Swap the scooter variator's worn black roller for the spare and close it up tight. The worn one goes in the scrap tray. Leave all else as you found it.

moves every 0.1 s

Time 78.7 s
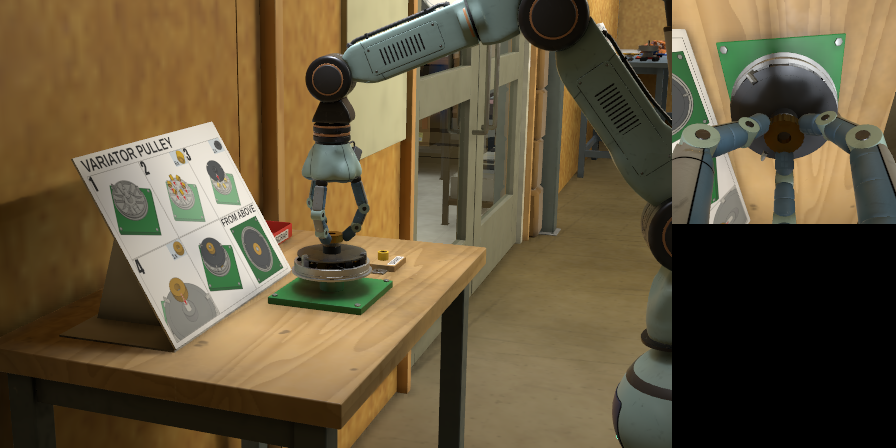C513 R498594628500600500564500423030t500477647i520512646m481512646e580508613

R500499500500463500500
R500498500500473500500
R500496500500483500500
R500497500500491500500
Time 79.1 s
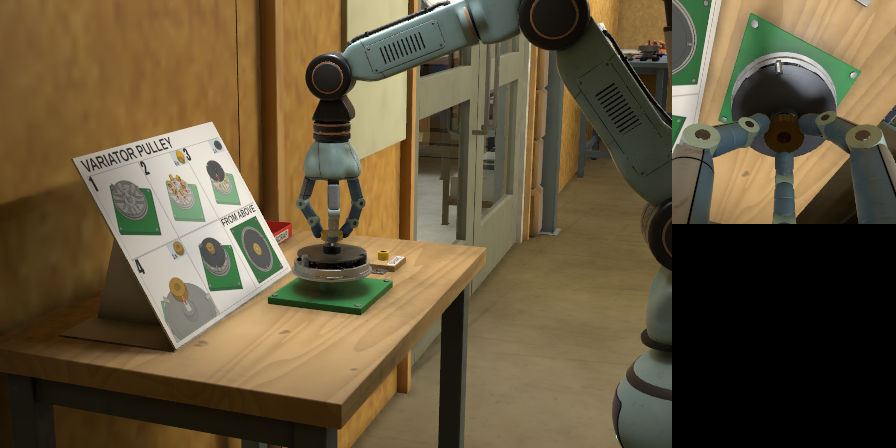C513 R498593628500600500590500457030t500477647i520512646m481512646e580507613

hold
hold
R500495500
R500489500
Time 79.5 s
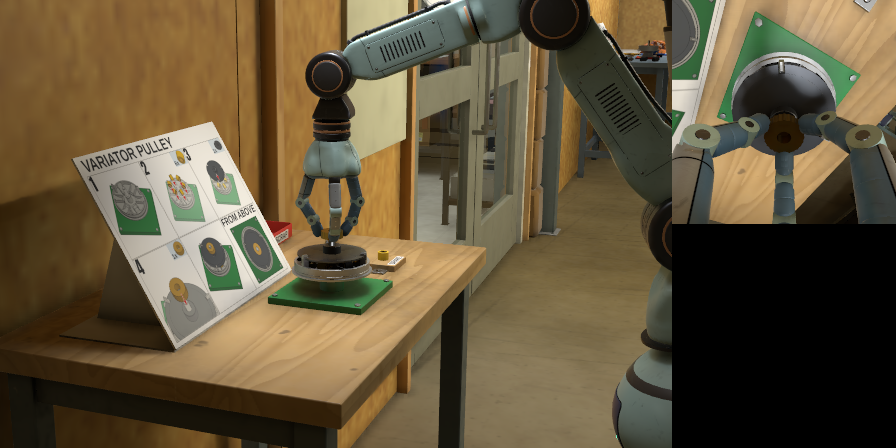C513 R498592628500600500591500459030t500477647i520512646m481512646e581507613

R500486500
R501488499
R503491491
R505494480
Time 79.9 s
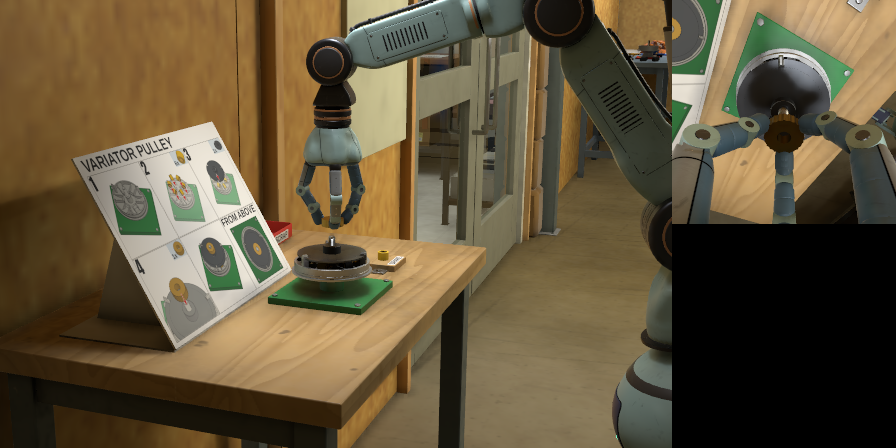C513 R499587628500600500591500459030t500477647i520512646m481512646e582506612

R507499469
R509505461
R510507457
R511507456
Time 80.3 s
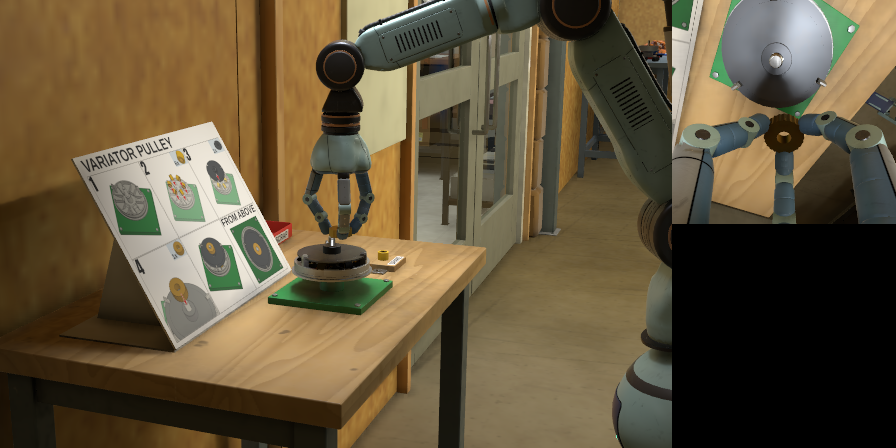C513 R502588611500600500591500459030t500477647i520512646m481512646e586503607

R511509457
R510514459
R508523464
R507532471
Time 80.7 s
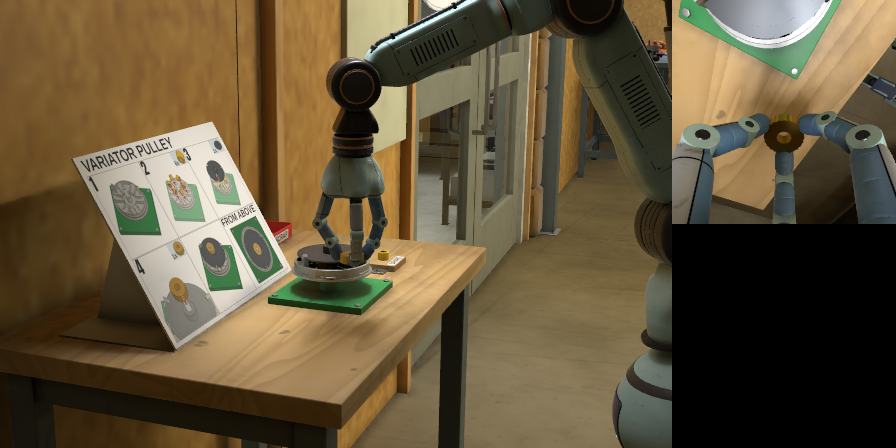C513 R506595593500600500591500459030t500477647i520512646m481512646e587503603

R504538482
R502539490
R501533497
R501525499
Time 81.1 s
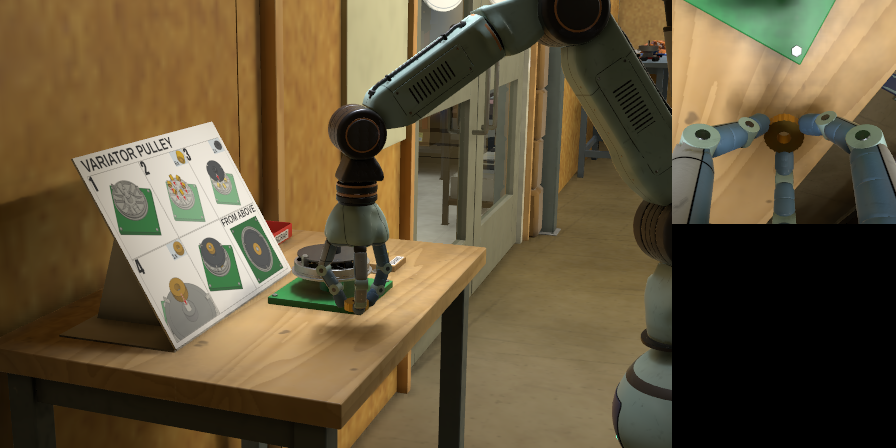C513 R507611588500600500591500459030t500477647i520512646m481512646e581506601

R501518500
R500512500t500512495i487491493m513491494
R500506501t500504498i495497498m504497498
R500502500t500499500i501501500m499500500
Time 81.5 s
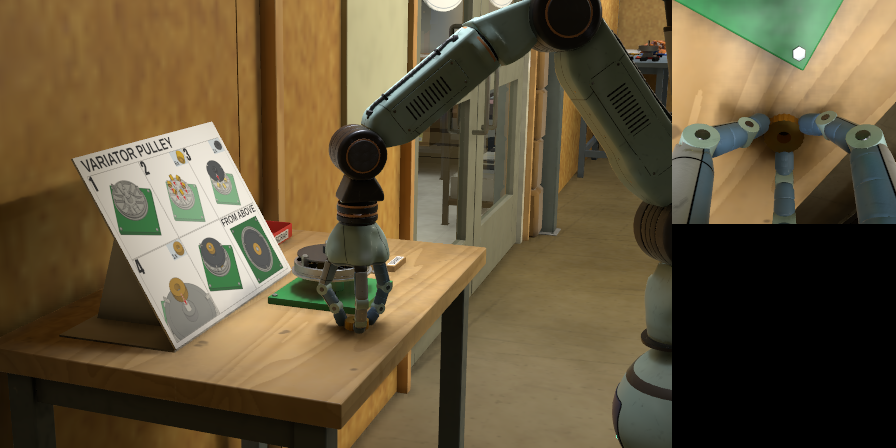C513 R507617588500600500591500459030t500477647i520512646m480512646e579507601

R500500500t500497500i503502500m497502500
Rt500495500i504502500m496502500
Rt500494500i505502500m495503500
Rt500494500i503501500m497502500
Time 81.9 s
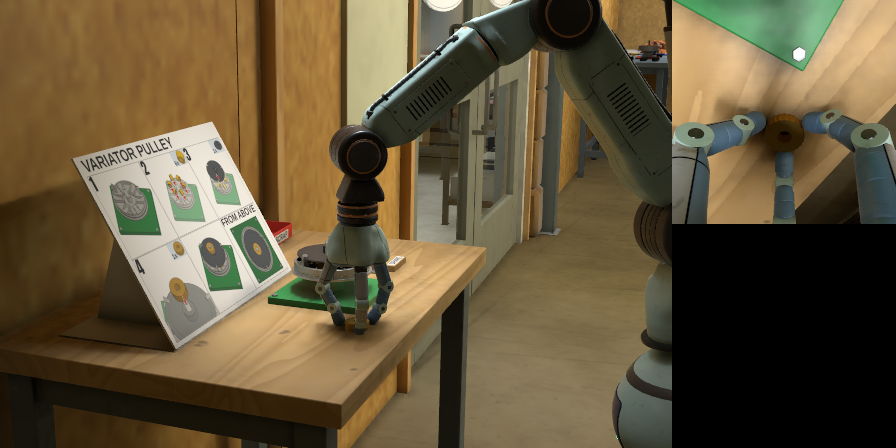C513 R507617588500600500591500459040t500472647i524514646m476514646e579507601

R500498500t500498500
R500489500m499500500
R500477500t500501500
R500465500
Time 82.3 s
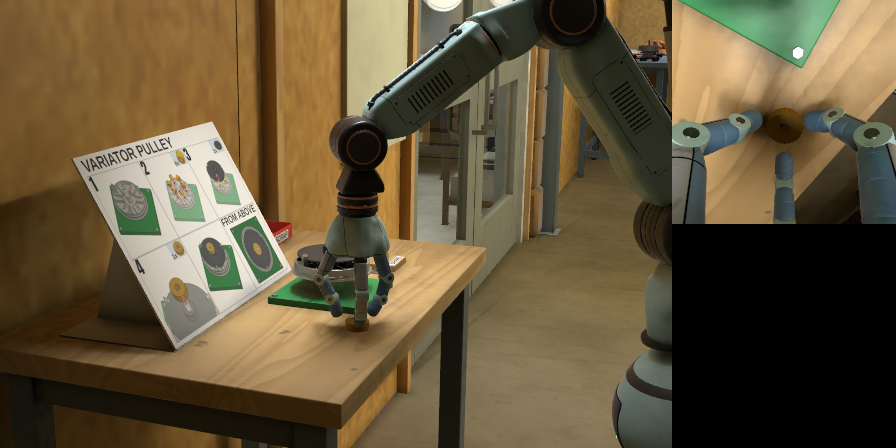C513 R507612588500600500591500458044t500470647i525515646m474515646e581506601

R499456502
R497451510500502500500
R495450520500504500500
R492462534501507499500
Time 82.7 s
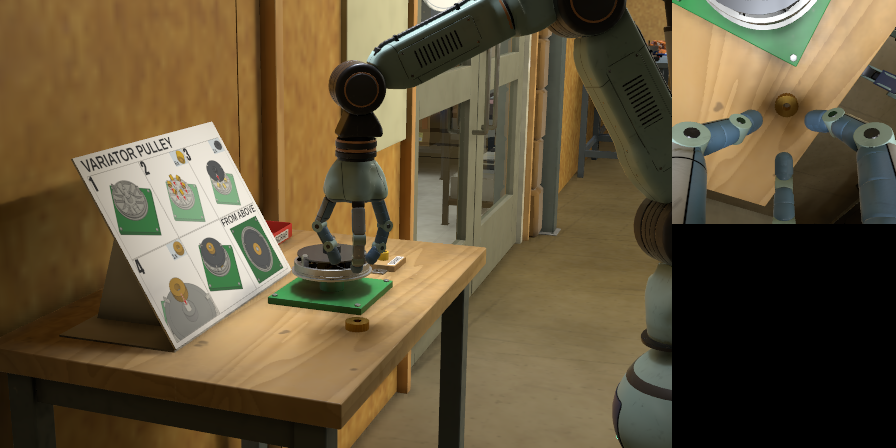C513 R506591592499600500590501456044t500470647i525515646m474515646e589502603

R488477546501509499500
R486490553500510499500
R487498554500511500500
R487505553501511500500
